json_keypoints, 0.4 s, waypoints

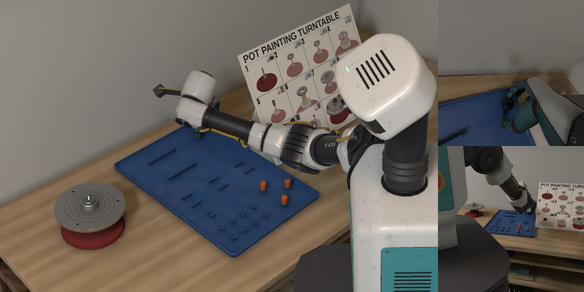R 443 -701 770, 0 0 -100, 3 -100 0, 45, tips 15 17 124, 24 77 125, 6 77 125, -10 40 66, -21 39 59. Base. Camera 227 850 1930, 8 -78 -62, -99 -10 0
{"arm": {"points": [443.1, -700.9, 889.7, 442.1, -669.0, 769.5, 444.2, -734.0, 769.8], "thumb": [14.8, 16.8, 124.2], "index": [23.6, 76.9, 125.3], "middle": [6.1, 76.8, 125.4], "ring": [-10.0, 40.3, 65.7], "little": [-21.1, 38.7, 59.2]}, "base": [0.0, 0.0, 0.000]}

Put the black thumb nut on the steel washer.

{"arm": {"points": [442.7, -695.5, 890.3, 441.7, -663.1, 770.3, 443.7, -728.4, 770.4], "thumb": [14.9, 16.6, 124.2], "index": [23.6, 77.0, 125.3], "middle": [6.0, 77.2, 125.3], "ring": [-10.1, 39.6, 65.8], "little": [-21.3, 38.7, 58.7]}}
